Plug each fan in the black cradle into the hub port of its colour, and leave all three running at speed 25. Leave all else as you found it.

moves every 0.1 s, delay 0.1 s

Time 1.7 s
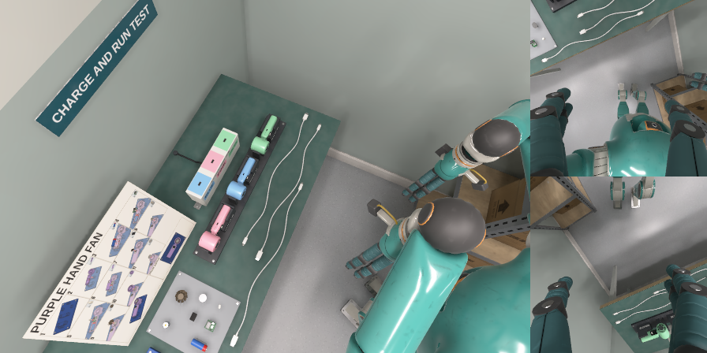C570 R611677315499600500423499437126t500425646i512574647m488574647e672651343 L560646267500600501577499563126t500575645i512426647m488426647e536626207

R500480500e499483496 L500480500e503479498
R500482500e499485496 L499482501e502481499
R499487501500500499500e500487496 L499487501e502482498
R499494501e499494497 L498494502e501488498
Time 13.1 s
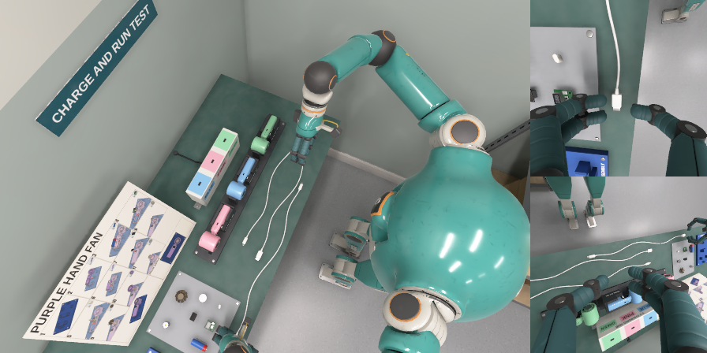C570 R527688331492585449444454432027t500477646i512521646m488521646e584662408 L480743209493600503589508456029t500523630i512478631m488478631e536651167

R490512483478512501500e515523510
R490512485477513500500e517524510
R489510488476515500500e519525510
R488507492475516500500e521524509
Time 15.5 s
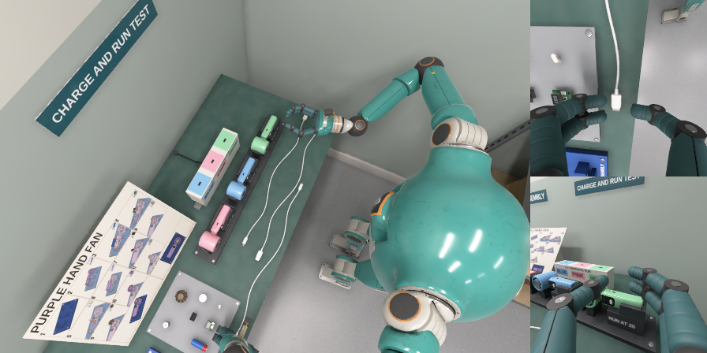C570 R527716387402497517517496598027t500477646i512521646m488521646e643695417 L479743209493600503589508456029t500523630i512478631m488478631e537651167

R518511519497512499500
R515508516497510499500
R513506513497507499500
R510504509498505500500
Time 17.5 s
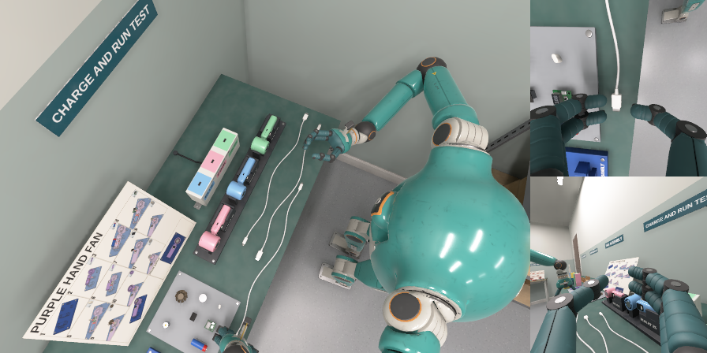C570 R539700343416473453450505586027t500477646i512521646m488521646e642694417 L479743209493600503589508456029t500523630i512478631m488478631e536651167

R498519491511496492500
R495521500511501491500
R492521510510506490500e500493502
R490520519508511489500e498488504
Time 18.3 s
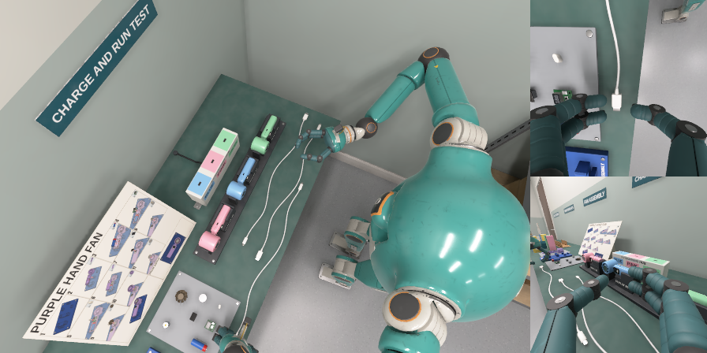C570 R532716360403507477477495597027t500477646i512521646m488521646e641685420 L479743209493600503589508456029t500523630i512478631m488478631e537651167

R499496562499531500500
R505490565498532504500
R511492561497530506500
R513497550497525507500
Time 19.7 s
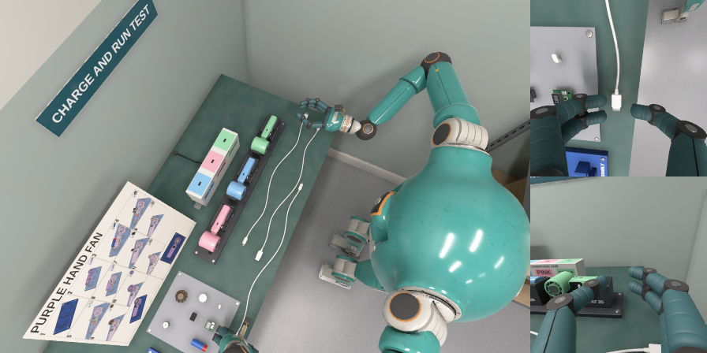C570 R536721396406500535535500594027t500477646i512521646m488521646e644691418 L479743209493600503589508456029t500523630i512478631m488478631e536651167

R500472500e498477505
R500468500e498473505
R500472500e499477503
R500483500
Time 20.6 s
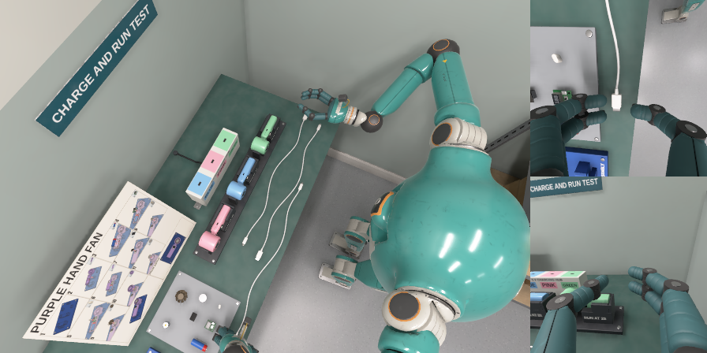C570 R536707396406500535535500594027t500477646i512521646m488521646e644679420 L479743209493600503589508456029t500523630i512478631m488478631e537651167

R499520501
R499532501
R500533500
R501522499e504522494
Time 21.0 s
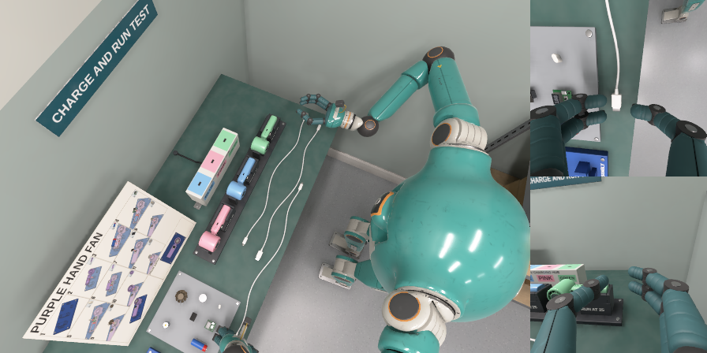C570 R536718396406500535535500594027t500477646i512521646m488521646e644689418 L479743209493600503589508456029t500523630i512478631m488478631e537651167

R501509499e503511496
Re500502499
hold
hold
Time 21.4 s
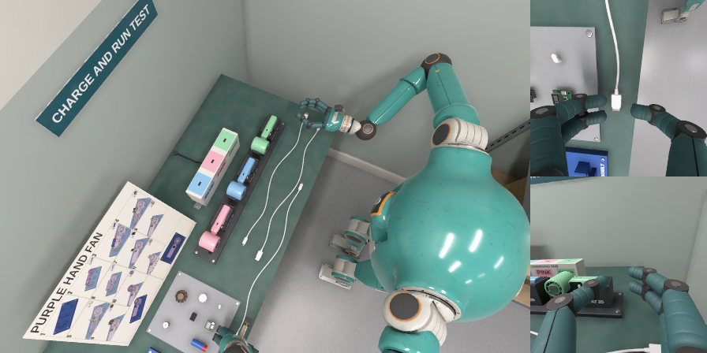C570 R536721396406500535535500594027t500477646i512521646m488521646e645691418 L479743209493600503589508456029t500523630i512478631m488478631e537651167

R495489486497494506500
R491477469495486513500
R492469454493478517500
R494465444493472518500
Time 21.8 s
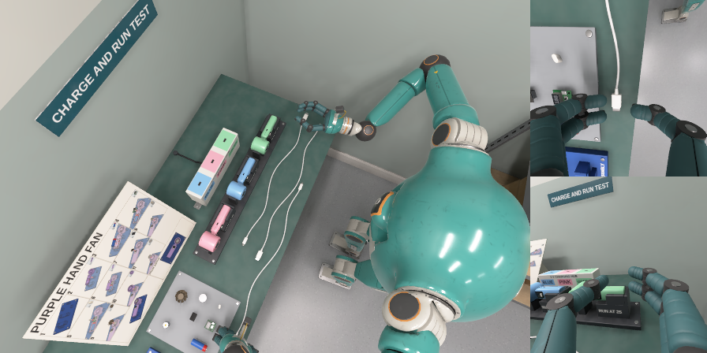C570 R533710380402483511509513599027t500477646i512521646m488521646e645694417 L479743209493600503589508456029t500523630i512478631m488478631e537651167

R500467442495471516500e494502500
R505472444497471512500
R509480447500473508500
R511489452503475505500
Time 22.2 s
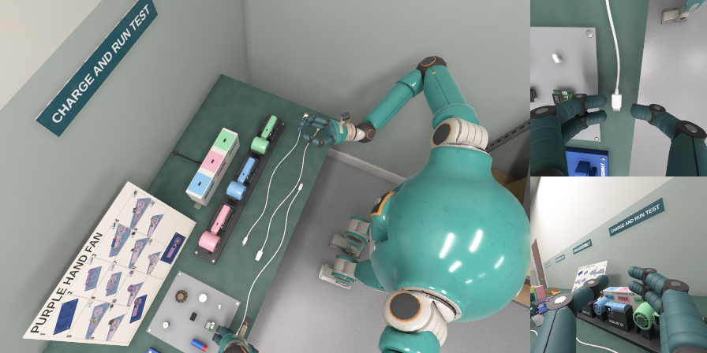C570 R535699357408468477471515595027t500477646i512521646m488521646e642695417 L479743209493600503589508456029t500523630i512478631m488478631e536651167

R511496458506478502500
R510503465508482499500
R507510473509487496500
R504514481510492494500
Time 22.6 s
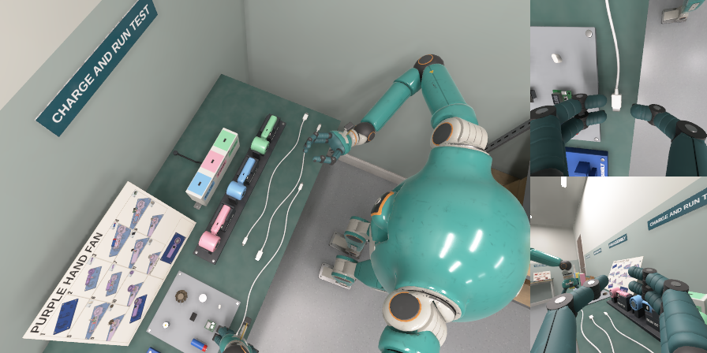C570 R539700341418473450446506584027t500477646i512521646m488521646e639693418 L479743209493600503589508456029t500523630i512478631m488478631e536651167

R499518490511496492500
R495520500511501491500
R491521511510507491500e500493502
R489520520509511490500
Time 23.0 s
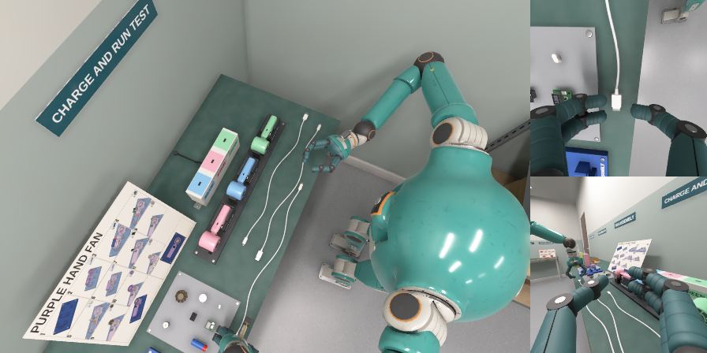C570 R537709340415492448448500585027t500477646i512521646m488521646e639690419 L479743209493600503589508456029t500523630i512478631m488478631e536651167

R487516530508516491500
R487513540506521492500
R489509551504525494500
R493504559502529496500
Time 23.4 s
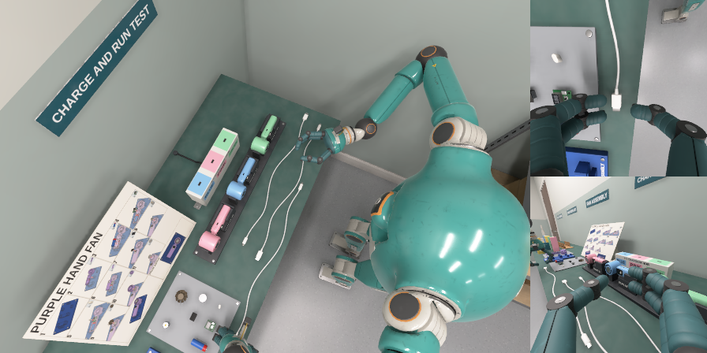C570 R532715358403506475475496597027t500477646i512521646m488521646e639684420 L479743209493600503589508456029t500523630i512478631m488478631e537651167

R499497565500532500500
R505491568499533503500
R512492564498531506500e506497500
R515497553497526507500
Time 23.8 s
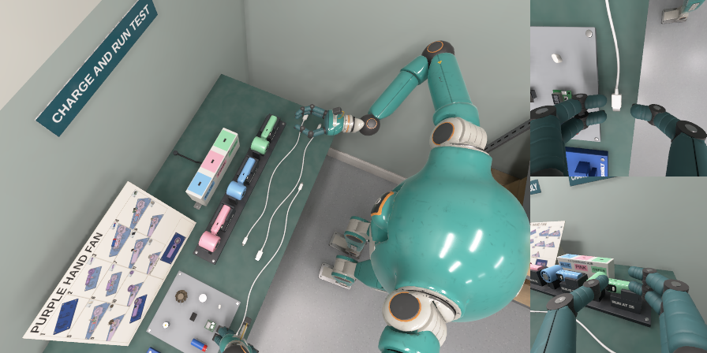C570 R534713388402504522522497598027t500477646i512521646m488521646e642680420 L479743209493600503589508456029t500523630i512478631m488478631e537651167

R510512531498516505500
R503523510
R500520500
R500509499
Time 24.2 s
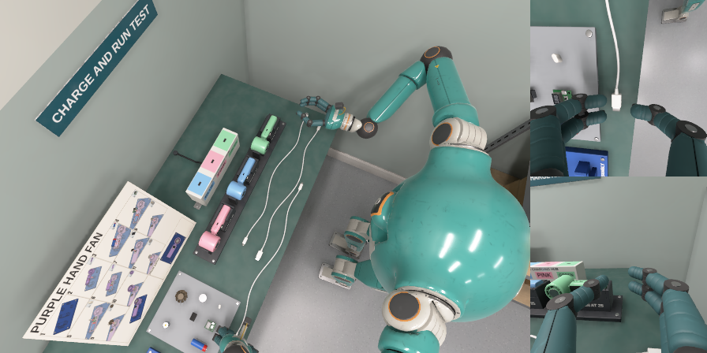C570 R536720396406500535535500594027t500477646i512521646m488521646e642687419 L479743209493600503589508456029t500523630i512478631m488478631e537651167

R500503500
hold
hold
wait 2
R500486500
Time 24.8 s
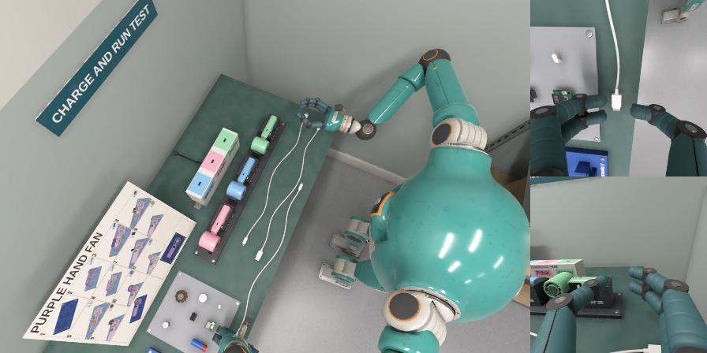C570 R536721396406500535535500594027t500477646i512521646m488521646e642688419 L479743209493600503589508456029t500523630i512478631m488478631e537651167

R500472500
R500468499
R500472499
R500484500
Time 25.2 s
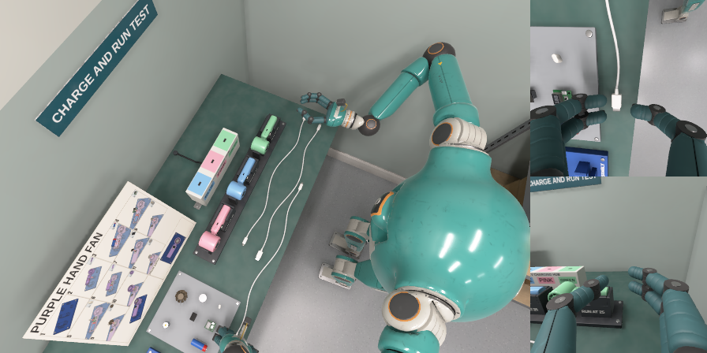C570 R536710396406500535535500594027t500477646i512521646m488521646e643679420 L479743209493600503589508456029t500523630i512478631m488478631e537651167

R500495501
hold
hold
hold
R500507500
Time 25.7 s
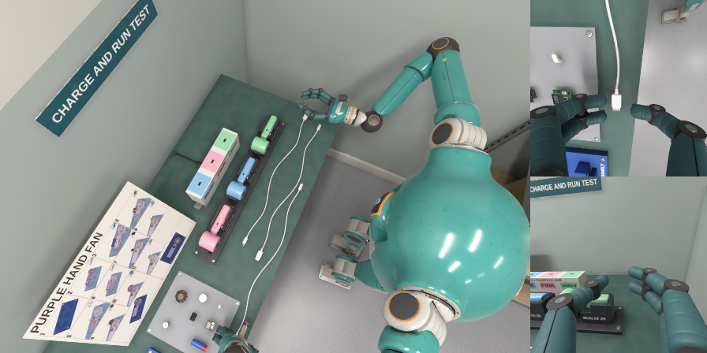C570 R536707396406500535535500594027t500477646i512521646m488521646e643678420 L479743209493600503589508456029t500523630i512478631m488478631e537651167

R499521501
R499533501
R500534499
R501521498
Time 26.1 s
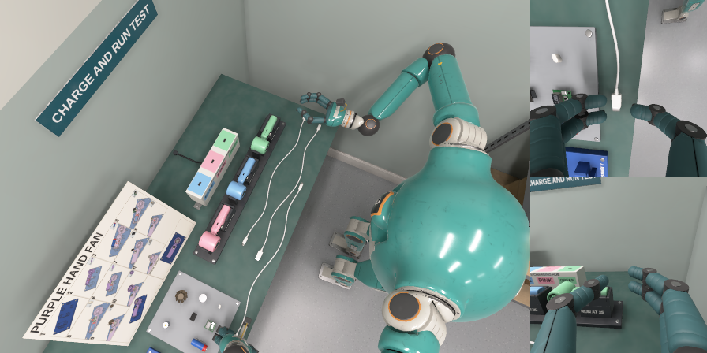C570 R536717396406500535535500594027t500477646i512521646m488521646e642687419 L479743209493600503589508456029t500523630i512478631m488478631e537651167

R501508499
hold
hold
hold
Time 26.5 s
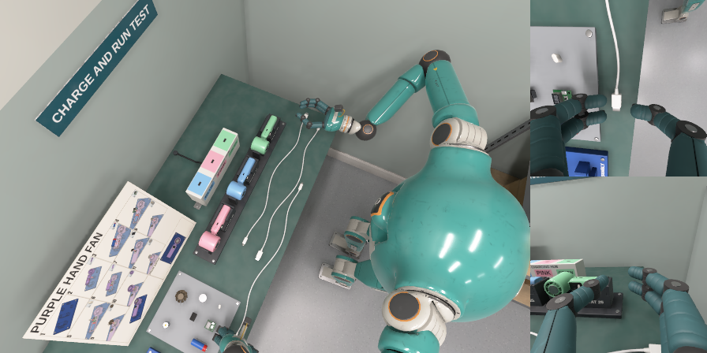C570 R536721396406500535535500594027t500477646i512521646m488521646e643689419 L479743209493600503589508456029t500523630i512478631m488478631e537651167

R495489485497493506500
R490478467494484512500
R490470451492477516500
R493465441492472518500
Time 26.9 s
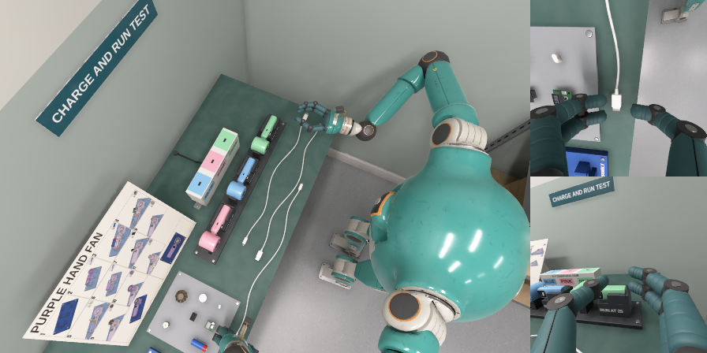C570 R533712382402487515514511598027t500477646i512521646m488521646e642691418 L479743209493600503589508456029t500523630i512478631m488478631e537651167

R500467438493469516500
R506472441496470513500
R510480445500472509500e492499501
R512487450503474506500e490495502
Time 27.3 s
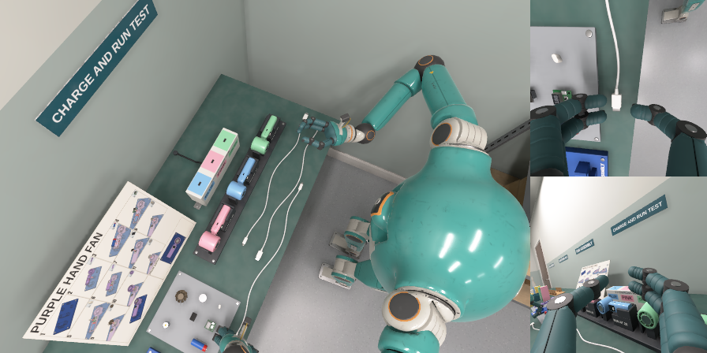C570 R535699355409468474468516593027t500477646i512521646m488521646e640694418 L479743210493600503589508456029t500523630i512478631m488478631e537651167

R513495457505478502500
R512502463507482499500
R508508472510486497500
R504514480511490495500
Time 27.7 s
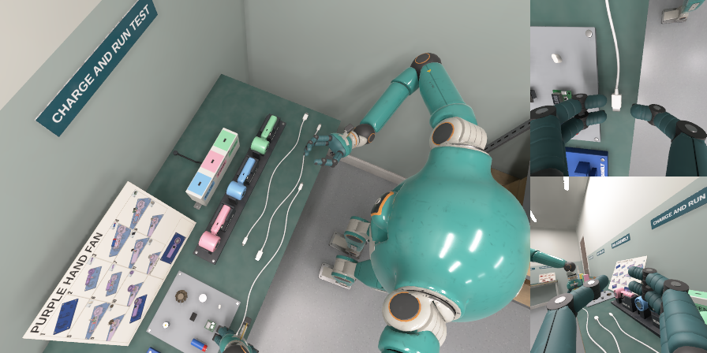C570 R540699338420472447443508582027t500477646i512521646m488521646e636691419 L479743209493600503589508456029t500523630i512478631m488478631e536651167

R499518490512496493500
R495520499512501491500
R491520510511507491500
R488520520510512491500e501491502
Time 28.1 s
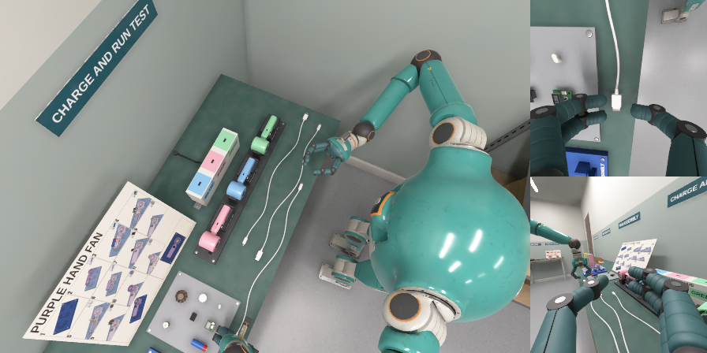C570 R538709337417491445445501583027t500477646i512521646m488521646e636689419 L479743209493600503589508456029t500523630i512478631m488478631e537651167

R486517532508517491500e499485503
R486514542506521492500e499483503
R488510553505526494500
R491504561503530496500
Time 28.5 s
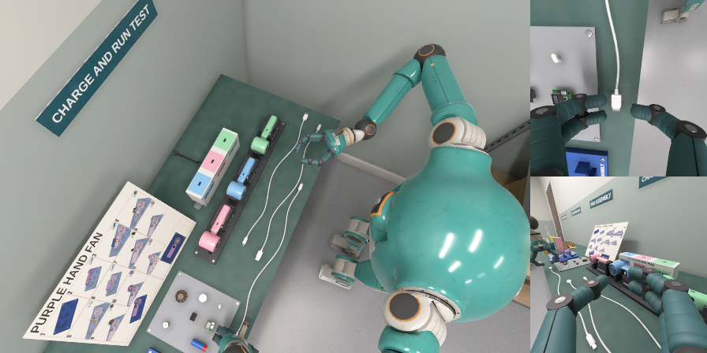C570 R531715360403507478478496598027t500477646i512521646m488521646e636683420 L479743209493600503589508456029t500523630i512478631m488478631e537651167

R498497568500533499500
R505492572499534503500
R512492568498532506500
R515498556497528507500
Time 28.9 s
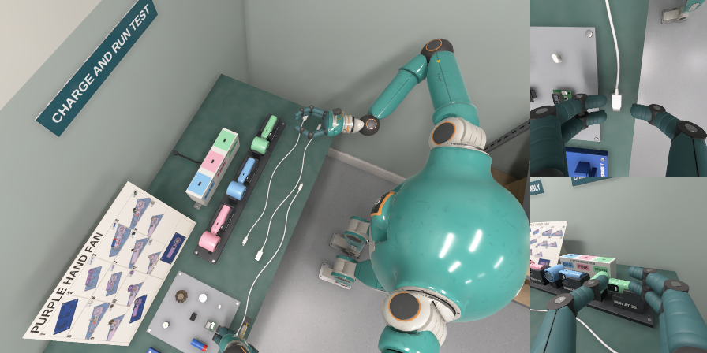C570 R534713390403503525525498597027t500477646i512521646m488521646e640679420 L479743209493600503589508456029t500523630i512478631m488478631e537651167

R511512533498517505500
R504524511e496520497
R500519501
R499508499
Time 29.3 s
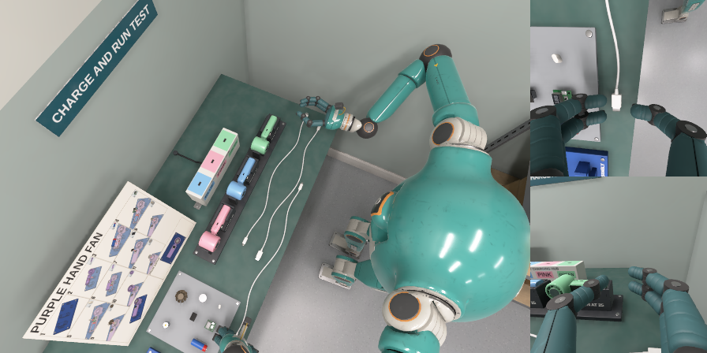C570 R536720396406500535535500594027t500477646i512521646m488521646e640685420 L479743210493600503589508456029t500523630i512478631m488478631e537651167

R500503499 L500500500
R500502500
hold
hold
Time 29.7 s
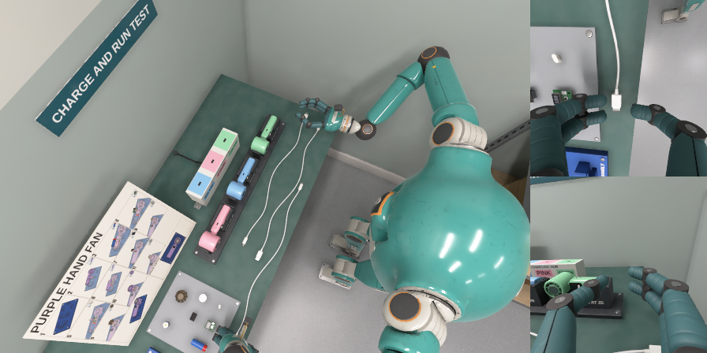C570 R536721396406500535535500594027t500477646i512521646m488521646e640686419 L479743210493600503589508456029t500523630i512478631m488478631e536651167

hold
R501486499
R501472499
R501468500
R501472500
